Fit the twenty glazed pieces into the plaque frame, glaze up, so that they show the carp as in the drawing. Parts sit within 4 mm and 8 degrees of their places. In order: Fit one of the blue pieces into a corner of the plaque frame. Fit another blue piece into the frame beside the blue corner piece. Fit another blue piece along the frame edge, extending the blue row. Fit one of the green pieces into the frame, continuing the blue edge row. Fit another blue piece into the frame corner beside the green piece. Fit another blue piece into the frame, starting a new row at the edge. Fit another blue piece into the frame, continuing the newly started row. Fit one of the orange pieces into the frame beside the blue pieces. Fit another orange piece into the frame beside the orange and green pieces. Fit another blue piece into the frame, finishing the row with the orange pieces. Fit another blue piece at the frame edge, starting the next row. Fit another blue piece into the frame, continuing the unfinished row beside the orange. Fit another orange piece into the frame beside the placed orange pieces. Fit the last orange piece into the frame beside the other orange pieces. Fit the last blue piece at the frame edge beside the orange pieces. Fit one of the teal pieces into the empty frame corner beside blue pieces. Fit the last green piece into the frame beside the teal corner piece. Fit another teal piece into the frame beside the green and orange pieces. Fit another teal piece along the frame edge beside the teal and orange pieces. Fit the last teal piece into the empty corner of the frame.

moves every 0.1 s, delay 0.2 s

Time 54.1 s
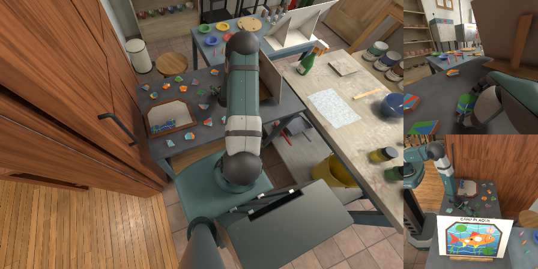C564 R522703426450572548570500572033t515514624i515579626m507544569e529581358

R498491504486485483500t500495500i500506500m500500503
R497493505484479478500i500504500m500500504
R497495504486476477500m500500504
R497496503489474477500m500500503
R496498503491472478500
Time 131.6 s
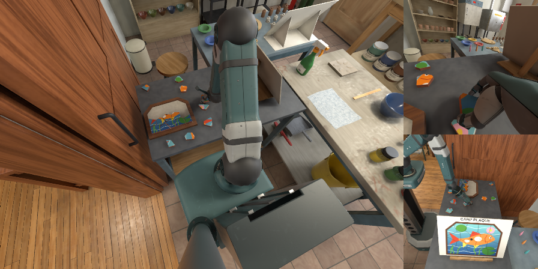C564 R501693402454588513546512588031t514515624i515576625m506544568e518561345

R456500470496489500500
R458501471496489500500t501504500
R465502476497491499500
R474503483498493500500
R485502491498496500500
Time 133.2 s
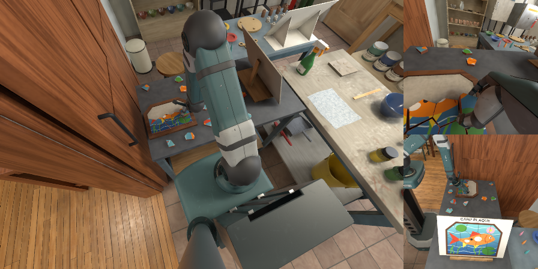C564 R472696381453588493524520595031t515515624i515576625m506544568e500560339

R501503498
hold
R500501499t502504500i500496500
hold
hold
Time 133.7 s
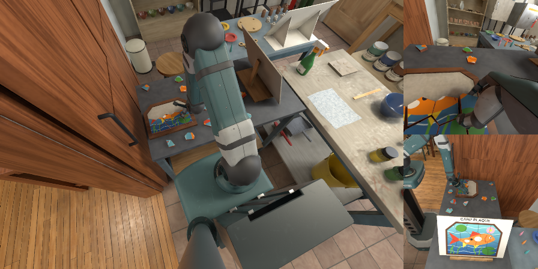C564 R472698380453588493524520595031t515515624i515576625m506544568e500561340

hold
Rt500502500i500498500
Rt499500500i501500500
Rt500498500i500502500
Rt500496500i500504500
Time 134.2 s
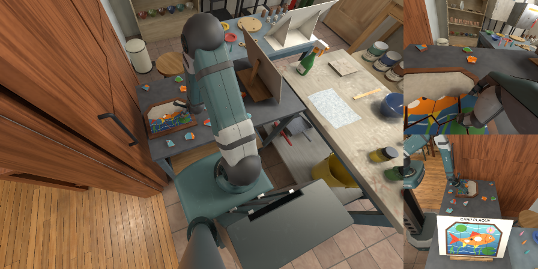C564 R472699380453588493524520595031t516515624i515577626m506544568e500561340

Rt500494500i500507500m500500501
Rt500496500i500506500m500499503
Rm500499504
Rm500500504
R500500500
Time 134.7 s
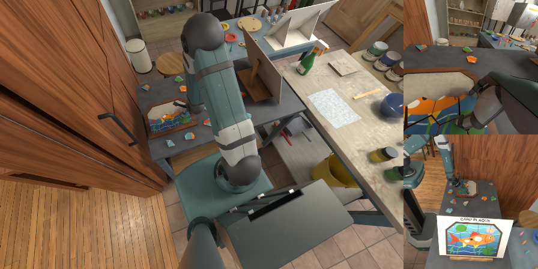C564 R472699380453588493524520595039t516509624i515582626m506544570e500561340

Ri499502500m500500502
Rt499501500
hold
Ri500502499
R500499500
R500494500e500494500
R500487500i500500501e500488500
R500481500i500499501e500482500
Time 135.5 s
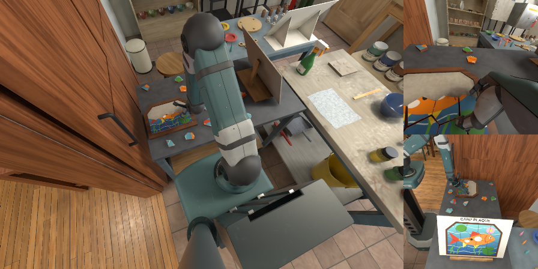C564 R472698380453588493524520595039t515510624i515585625m506543574e500561340

R500477500e501477498
R500474500i500499500e502475497
R500476500e501477498
R500479500e500480500
R500480500e500480501
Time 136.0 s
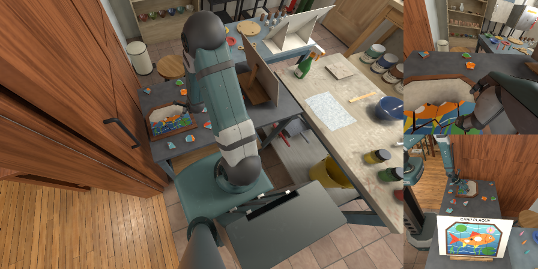C564 R472697380453588493524520595039t515510624i515585626m506543574e500560339

R500480500e499480501
R500478500e500479500
R500479500e500479500
R500479500e500480500
R500480500e500480500
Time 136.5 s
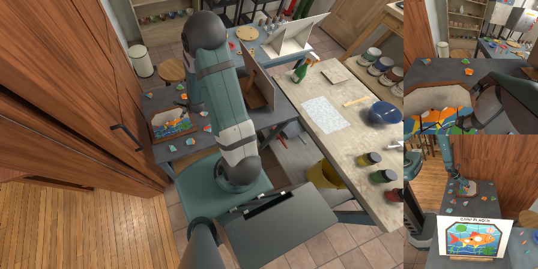C564 R472697380453588493524520595039t515510624i515584626m506543574e500560339

R500480500e500481501
R500480500e499480501
R500482500e499482502
R500487500e498487504
R500494500
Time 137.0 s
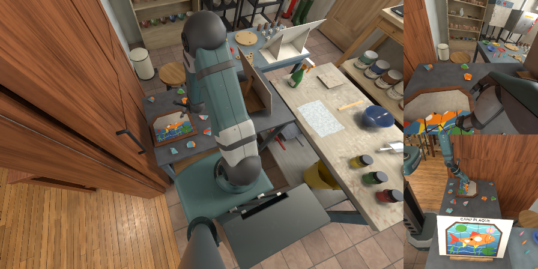C564 R472697380453588493524520595039t515510624i515584626m506543574e500560339

hold
hold
hold
hold
R519499494503501499500t500497500i500503500
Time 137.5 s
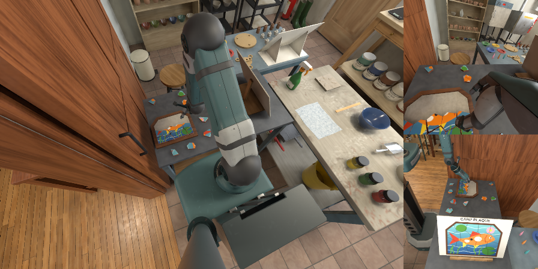C564 R472698380453588493524520595039t515510624i515584626m506543574e500561340

R539499487506503498500t500494500i500506500
R547499484507504498500t500494500
R546501484506504497500
R544509486505504496500
R541518487505505496500
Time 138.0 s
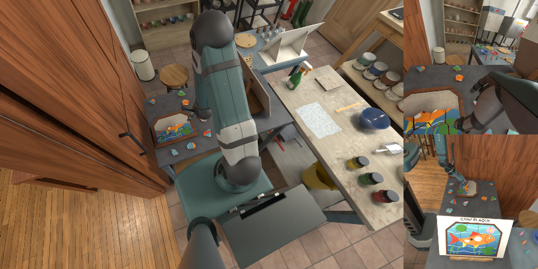C564 R485698376455589501527513595046t515505624i515589626m506543574e506561342

R535529489504504496500
R529537491504503497500
R522542494503503498500
R516545495502503498500
R511544496
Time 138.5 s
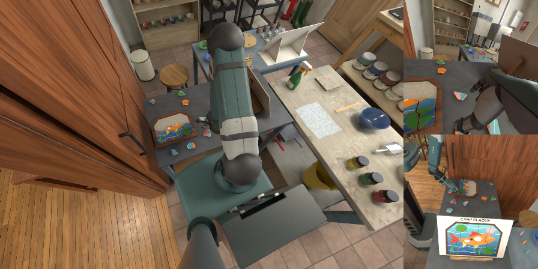C564 R505710370462592512535503594048t515504624i515590626m506543574e515576355

R507539498
R504532499
R502525499
R502514500500500500500
hold
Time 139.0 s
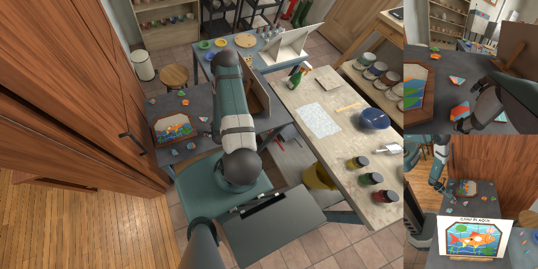C564 R510732368464592514538500593048t515504624i515590626m506543574e519602363

hold
R500500500500500500500
Rt500505500i500496500
R500504500500499499500
R500508500t500505500i500496500
R499510500499498499500t500505500i500496500
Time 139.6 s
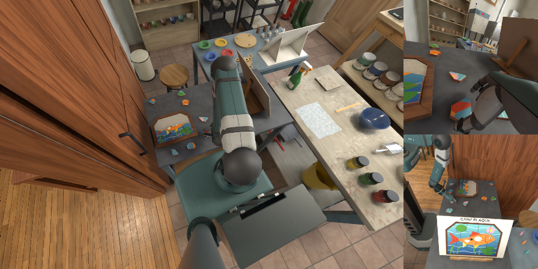C564 R511736368464592515538500593047t515504624i515589626m506543574e519606364

R499509500i500496500
R500505500500499499500t500504500i500496500
Rt500499500i500496500
Ri500495500
R500500500500499499500t500502500i500498500
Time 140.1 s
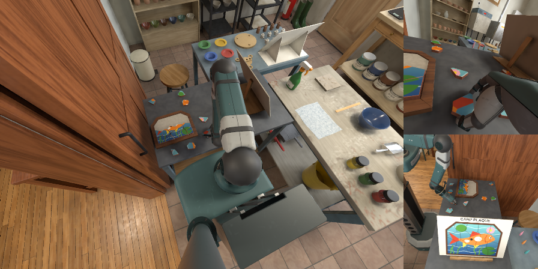C564 R511740368466593513535500594037t515511624i515583626m506543574e519610364

R498499501498491492500t500505500i500498500m500500497
R497499502496482485500t500506500i500498500
R496499502496478483500m500500497
R496499501497477483500i500496500m500500497
R496499501499476483500
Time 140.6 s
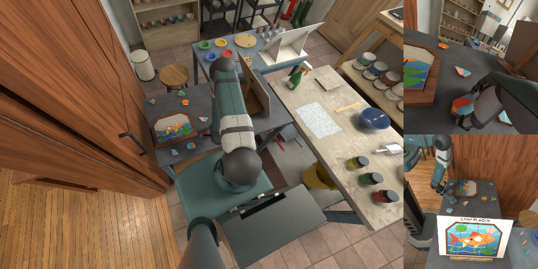C564 R510740368475597506522499598036t515511624i515582626m506543572e518606364

R496500500501475483500m500500498
R496500499503476484500
R496500499504476484500
R496500498505476484500
R497501497507477485500
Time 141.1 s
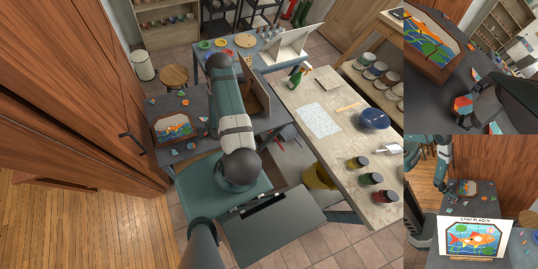C564 R510740368506600502477499597036t515511624i515581626m506543569e514602363

R497501497509477485500
R497501497509479486500
R499501497506487491500
hold
hold
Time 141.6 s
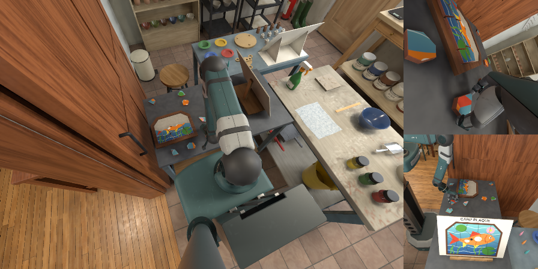C564 R509740368529593523438500578036t515511624i515581626m506543569e509606362

hold
Rt500502500i501498500
R500498500t501500500i500500501
R500492500t500498500i500502500
R500487500499502502500t500495500i500504500
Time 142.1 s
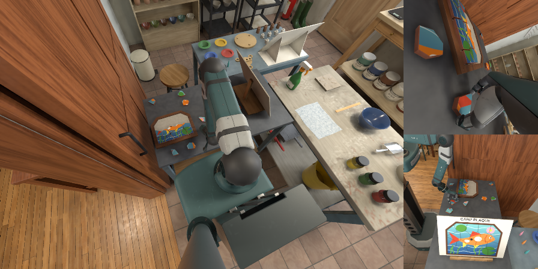C564 R509740368531591526435500576036t515511624i515582626m506543569e508607362

R501488502495512508500i500504499
R503492502490523516500i500504500m500500502
R504495502489529520500i500502500m500500504
R504497501491531521500m500500504
R504499499494531521500m500500503
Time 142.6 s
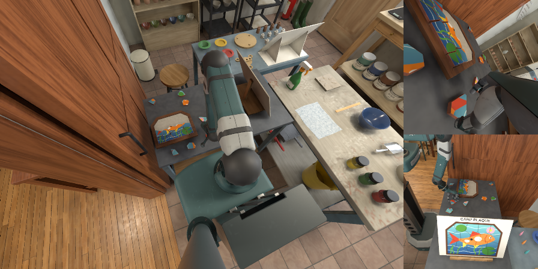C564 R509735368519597511454499589043t515507625i515587626m506543570e510599362

R504500499496531521500m500500502
R505500498499531522500
R505501497502531523500
R505503495505530523500
R505504495507527522500
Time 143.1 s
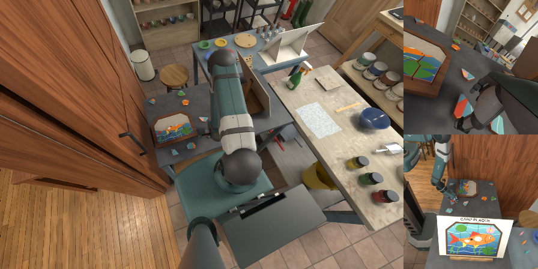C564 R510735367481598503513499599044t515506624i515587626m506543574e516599362

R503503497505516514500
R501501499502505505500
R500500500501501501500
hold
hold
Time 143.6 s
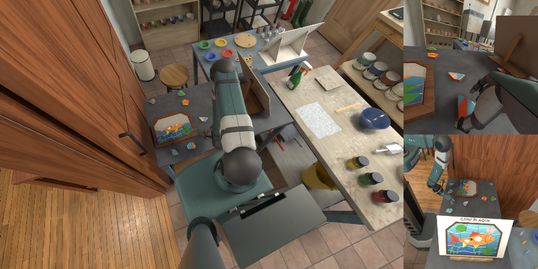C564 R510735366460589519543500590044t515506624i515587626m506543574e519609364

R501504500t500504500i500497500
R500509500
R500510500t500504500
R500509500t500504500i500497500
R500506500
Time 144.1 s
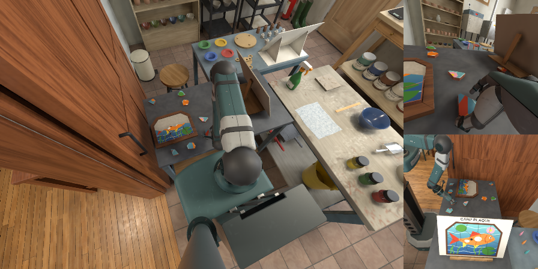C564 R510738366460589519543500590040t515509624i515585626m506543574e519611364

Rt500503500i500497500
Rt500503500i500497500
Rt500503500i500496500
Rt500503500i500495500
R500500500499499499500t500504500i500494500
R499499501497492493500t500504500i500494500
R498498502495484486500t501500500i500497500
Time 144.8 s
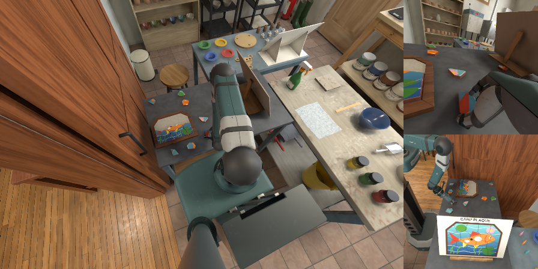C564 R510740366460589519543500590031t515515624i515579626m506543574e519614364

R497499502495480483500t501503499i501495499m500500499
R496499502496479483500m500500497
R496499502497478484500t500506499i501495499
R496499501499478484500m500500497
R496499500500477484500t499505500m500500497
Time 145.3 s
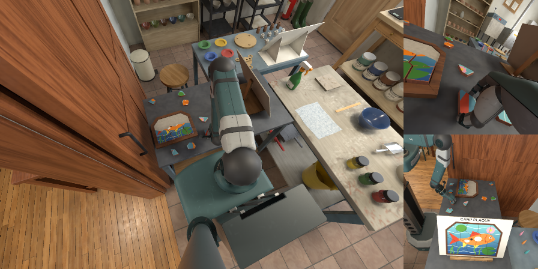C564 R510740366479598504516499599029t516515624i515575626m506543573e517606364

R497500499501477485500
R497500499503478485500
R496500499504479487500
R497500499503487492500
R499500500501495497500
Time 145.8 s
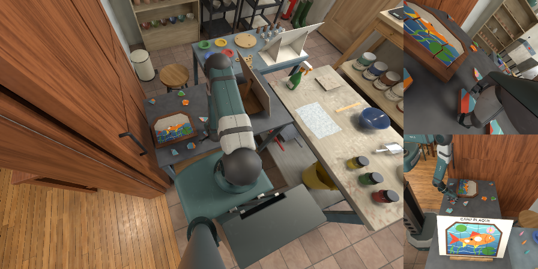C564 R509740366508600503473500596029t515515624i515576625m506543569e513603363

hold
hold
R500491500
R497483500
R484479502498496501500
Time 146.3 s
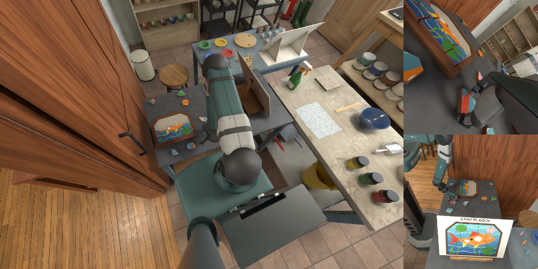C564 R509740366515599506462500592029t515515624i515575625m506543569e511603362

R468479504497492501500
R457484506496490501500
R451492506495489500500t502505500
R449496506495490500500
R448498506495490500500
